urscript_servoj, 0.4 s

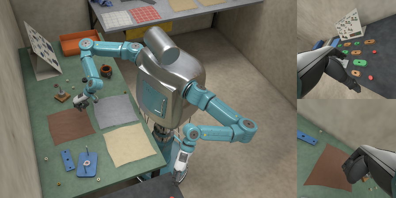R joints 95 58 -102 125 47 -91 109, 460 -289 168, 0 1 -100, 78 -62 0, 0, tips 21 44 80, 17 48 125, 6 43 75. L joints 119 93 -101 131 64 -84 65, 400 430 282, 0 0 -100, -88 -47 0, 96, tips 15 12 123, 21 -106 124, 4 -106 125. Torso joints 344. Base. Camera 996 785 1512, -49 -47 -73, -72 70 3
servoj([1.6513, 1.0092, -1.7742, 2.1838, 0.8205, -1.5953, 1.9086]) # right
rq_move(255) # right
set_thumb([0.021, 0.044, 0.080]) # right
set_index([0.017, 0.048, 0.125]) # right
set_middle([0.006, 0.043, 0.075]) # right
servoj([2.0768, 1.6215, -1.7595, 2.2827, 1.1111, -1.4739, 1.1378]) # left
rq_move(0) # left
set_thumb([0.015, 0.012, 0.123]) # left
set_index([0.021, -0.106, 0.124]) # left
set_middle([0.004, -0.106, 0.125]) # left
set_torso([0.344])
set_base([0.000, 0.000, 0.0000])

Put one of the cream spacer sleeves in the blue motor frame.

servoj([1.6839, 1.3374, -1.8307, 2.2966, 0.7755, -1.5149, 1.8118]) # right
set_index([0.017, 0.048, 0.124]) # right
servoj([2.0754, 1.6207, -1.7609, 2.2827, 1.1086, -1.4733, 1.1390]) # left
